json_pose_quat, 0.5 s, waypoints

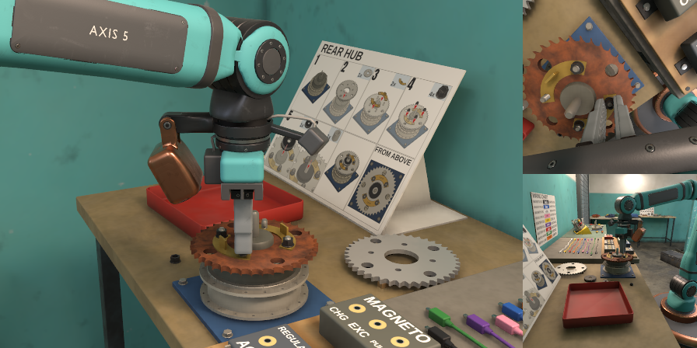R 500 139 107, 0 0 -100, -46 -89 0, 12. Base. Camera 180 -513 438, 44 84 -32, 89 -46 0
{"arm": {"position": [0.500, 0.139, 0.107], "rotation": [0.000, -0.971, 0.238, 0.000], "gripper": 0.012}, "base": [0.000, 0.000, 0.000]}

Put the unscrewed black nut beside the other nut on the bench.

{"arm": {"position": [0.498, 0.140, 0.109], "rotation": [0.001, -0.998, -0.060, -0.001], "gripper": 0.000}}
